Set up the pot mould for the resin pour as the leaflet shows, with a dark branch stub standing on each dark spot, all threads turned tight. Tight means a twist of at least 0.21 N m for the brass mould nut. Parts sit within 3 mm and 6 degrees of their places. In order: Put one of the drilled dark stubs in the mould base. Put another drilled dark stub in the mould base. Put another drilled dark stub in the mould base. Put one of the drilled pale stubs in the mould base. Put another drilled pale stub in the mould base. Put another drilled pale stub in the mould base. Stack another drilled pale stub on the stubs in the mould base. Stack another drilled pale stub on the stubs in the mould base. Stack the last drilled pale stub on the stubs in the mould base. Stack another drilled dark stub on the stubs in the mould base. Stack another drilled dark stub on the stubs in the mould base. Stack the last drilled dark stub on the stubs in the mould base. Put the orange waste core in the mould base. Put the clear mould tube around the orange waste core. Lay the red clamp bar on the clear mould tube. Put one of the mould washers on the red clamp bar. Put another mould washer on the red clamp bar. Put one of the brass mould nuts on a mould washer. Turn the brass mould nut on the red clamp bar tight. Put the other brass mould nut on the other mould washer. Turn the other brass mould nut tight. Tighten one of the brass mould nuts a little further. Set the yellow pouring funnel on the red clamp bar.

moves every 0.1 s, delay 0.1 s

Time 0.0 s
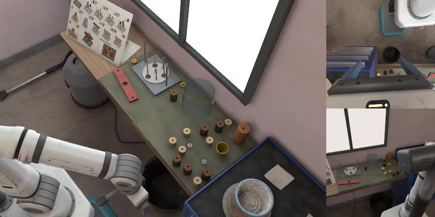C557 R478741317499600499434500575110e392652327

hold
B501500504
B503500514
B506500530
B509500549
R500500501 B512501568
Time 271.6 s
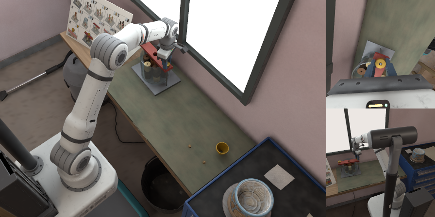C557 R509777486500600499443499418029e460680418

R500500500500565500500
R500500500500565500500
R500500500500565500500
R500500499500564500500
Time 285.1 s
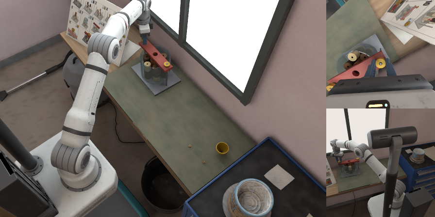C557 R482777526500600499487501599027e450701442

R500499500500518500500
R500499500500515500500
R500499500500510500500
R500500500500495500500
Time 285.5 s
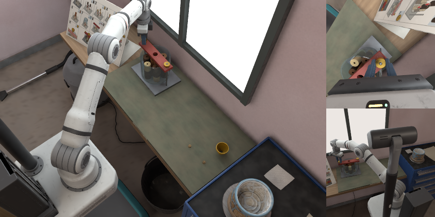C557 R482777526500600499508501600027e450701442

hold
R500500500500495500500
hold
hold
R500500500500503500500
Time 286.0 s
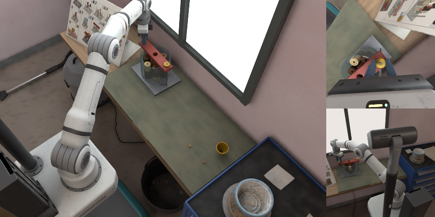C557 R482777526500600499503501600027e450701442

R500500500500506500500
hold
hold
hold
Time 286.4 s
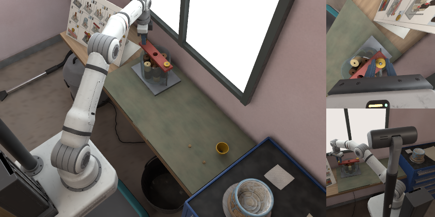C557 R482777526500600499507501600027e450701442

R500500500500502500540
R500500500500502500540
R500500500500501500540
R500499500500500500537
hold
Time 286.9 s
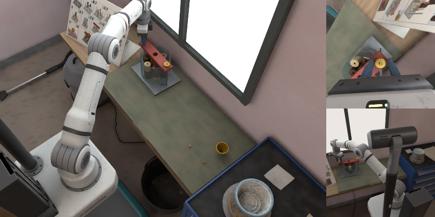C557 R482777527500600499508501600046e450701442

hold
hold
hold
R500494499
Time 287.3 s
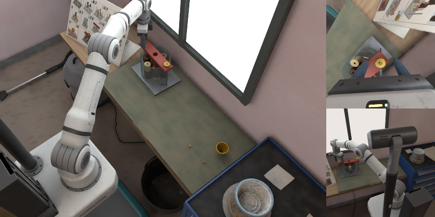C557 R482777527500600499508501600074e450701442

R501484498
R510478491
R523479479
R536485465
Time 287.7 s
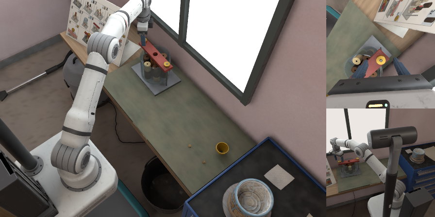C557 R483772525500600499508501600074e450699440

R543489454
R545494447500499500500
R544499443500498500500
R543503442500497500500
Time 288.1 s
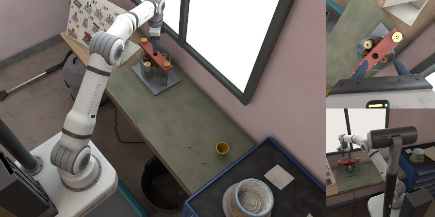C557 R499767509500600499508501600074e456688429

R541505442499497500500
R540506442499496500500
R539508441500496499500
R539509440500496499500
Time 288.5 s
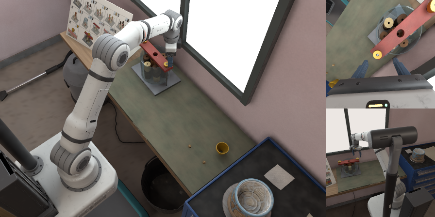C557 R515769485499600499503501600074e462680416

R538510440500496500500
R538511441499496500500
R537513441499496500500
R536513440499496500500
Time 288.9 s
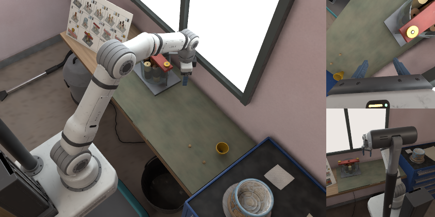C557 R528773464499600500498500600074e468676405

R536514440500496500500
R536515440500496499500
R535516440500496499500
R534517440499496500500
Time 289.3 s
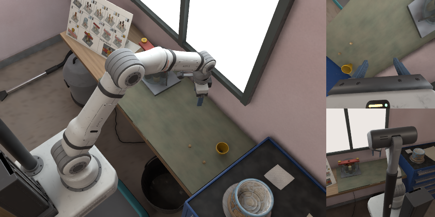C557 R544779437499600500492500600074e476675395

R534518440499496500500
R534521441499495500500
R533522442500495499500
R529524447500495499500
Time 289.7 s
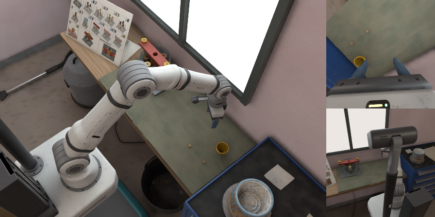C557 R556785416499600499487501599074e484679385

R525524454500496500500
R518523466500497500500
R512519479499497500500
R506512490
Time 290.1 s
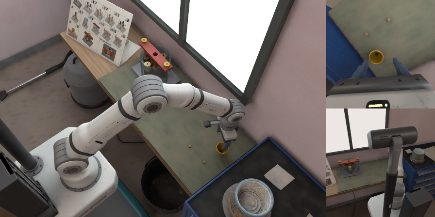C557 R568796395499600500480500598074e493685378

hold
R500501499
hold
hold
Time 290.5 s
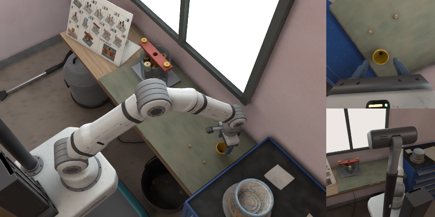C557 R569799392499600499478501598074e495687377

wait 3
R500511500
R500523500501501499500
R499528500
R500523500
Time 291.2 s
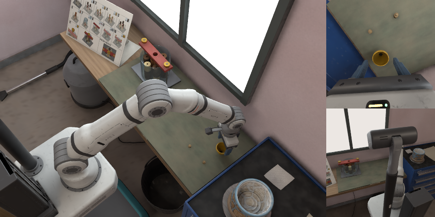C557 R569803392499600499478501598074e497689377

R500514500
R500508500
hold
hold
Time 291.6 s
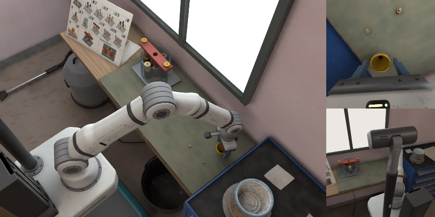C557 R569810392500600500479500598074e499692378

hold
R500500500500500500497
hold
hold
R500500500500500500497
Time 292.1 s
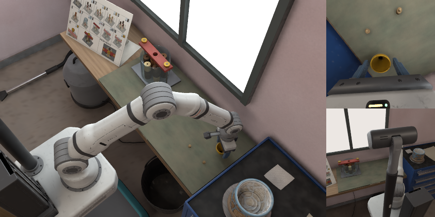C557 R569810392500600500479500598071e499692378

hold
R500499500500500500497
hold
R500499500500500500497
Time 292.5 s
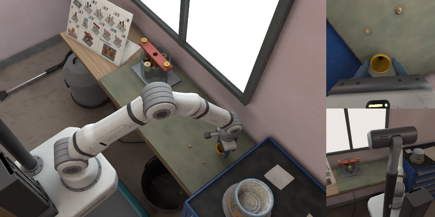C557 R569810392500600500479500598065e499692378

R500500500
R500500500500500500497
hold
R500500500500500500497
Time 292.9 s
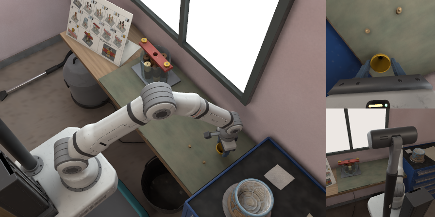C557 R569810392500600500479500598059e499692378

hold
R500500500500500500497
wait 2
R500498500
R500488501
R500476503
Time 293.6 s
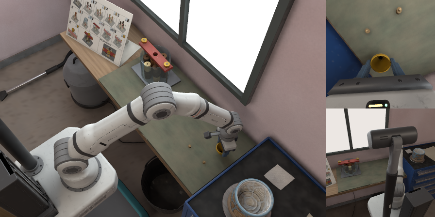C557 R569810392500600500479500598055e499692378

R497460512
R493450523
R484448535
R476453543
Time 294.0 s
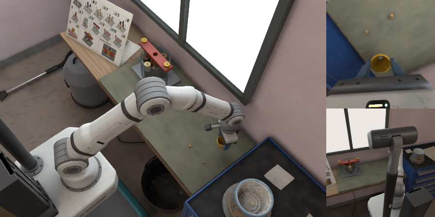C557 R568796397500600500479500598055e494686379

R469460548
R466465551
R464470552
R463473553
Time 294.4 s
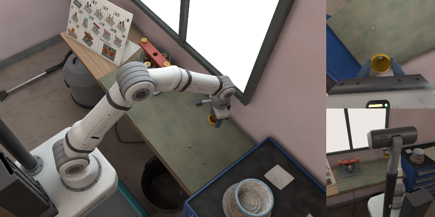C557 R557780415500600499479501598055e482676385

R461476554
R460479554
R460481554
R460483555
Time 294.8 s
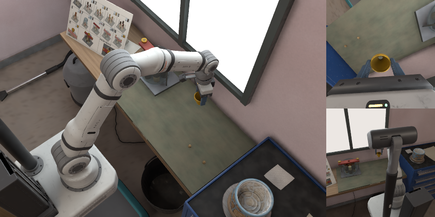C557 R542770437501600499479501598055e471671392

R459485555
R459486556
R459488556
R459490556
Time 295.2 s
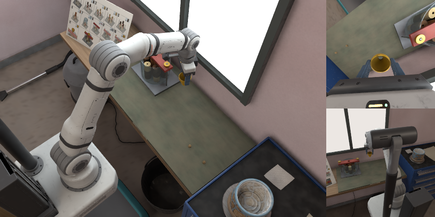C557 R526763459501600499479501598055e463670400

R459493556
R459494557
R460497557
R461500557
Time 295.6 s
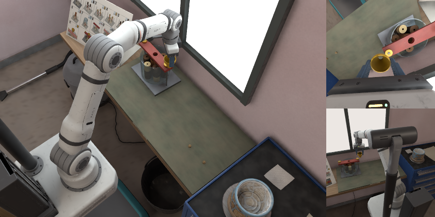C557 R510760481501600499479501598055e457673411

R467506551
R474511543
R485514528
R494513515
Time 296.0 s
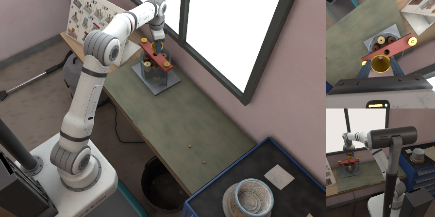C557 R497762502501600499479501598055e454681423

R500508505
hold
R500500500
hold
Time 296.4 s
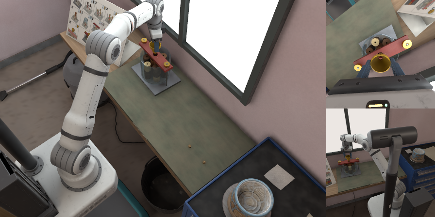C557 R496766506501600499479501598055e454684427

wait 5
R500505500
R500510500501499499500
R500512500
R500510500
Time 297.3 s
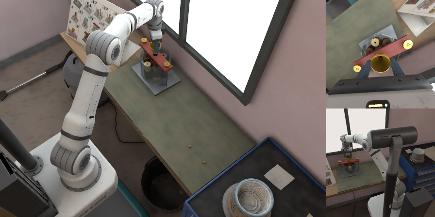C557 R496768506501600500479500598055e454685427

R500509500
R500509500
R500507500
R499504500
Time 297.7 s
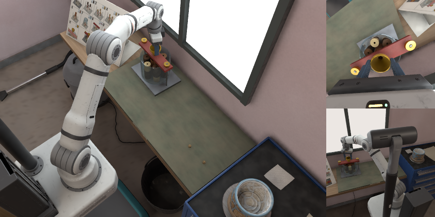C557 R496772506502600500478500598055e454685427

hold
hold
hold
R500500499500500500515
hold
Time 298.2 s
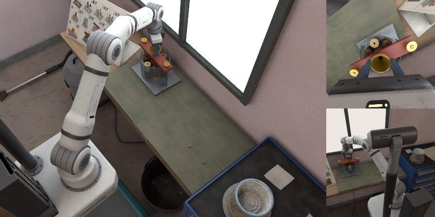C557 R495773506501600500478500598055e454686428

hold
hold
hold
hold
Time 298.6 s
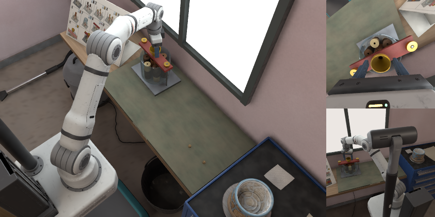C557 R495773506501600500478500598070e454685427

R500498500
R500489500
R499478499
R495466492
R489462481
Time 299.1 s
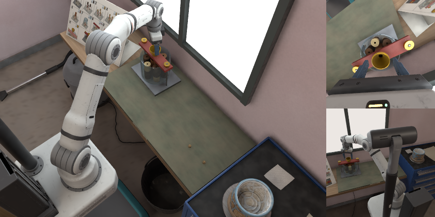C557 R495767506502600500478500598070e454684427

R481463465
R474470452
R471477445499500501500
R471483443
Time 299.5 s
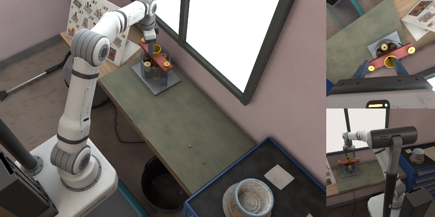C557 R487754491502600501478500598070e447672414

R476487448
R480490455
R487495468
R493499480
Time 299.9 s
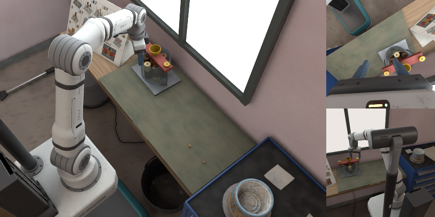C557 R478749472501600500478500598070e438660396

R498501491
R499500497
hold
hold
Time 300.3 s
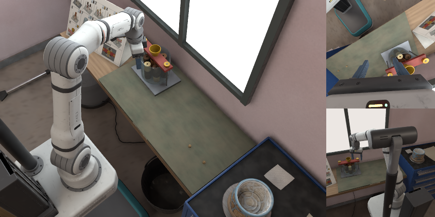C557 R476749468501600500478501598070e436658391

hold
hold
hold
hold
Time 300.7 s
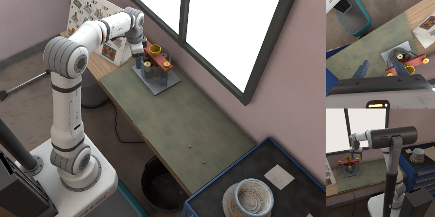C557 R476749468501600500478501598070e436658391

hold
hold
hold
hold
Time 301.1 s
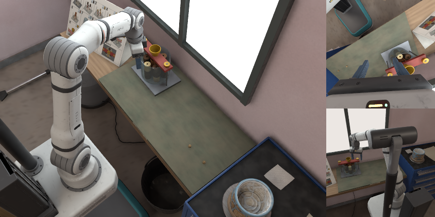C557 R476749468501600500478501598070e436658391

done
